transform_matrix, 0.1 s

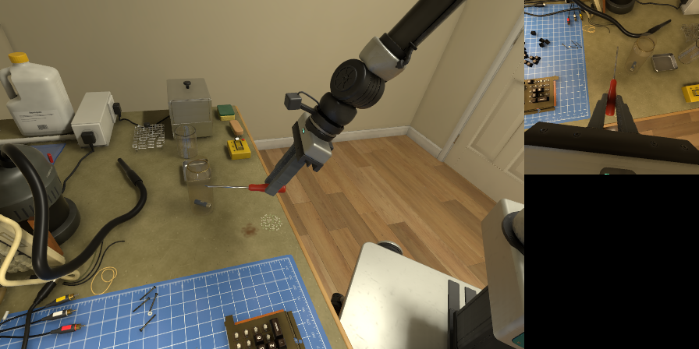R 521 57 172, 41 22 -88, 48 -88 0, 21. Camera 338 492 582, 34 -70 -63, -87 -48 7
matrix: 0.774 0.483 0.409 0.521 0.428 -0.876 0.224 0.057 0.466 0.001 -0.885 0.172; gripper: 0.021

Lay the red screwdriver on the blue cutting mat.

matrix: 0.734 0.557 0.389 0.491 0.489 -0.830 0.267 0.099 0.471 -0.006 -0.882 0.132; gripper: 0.000
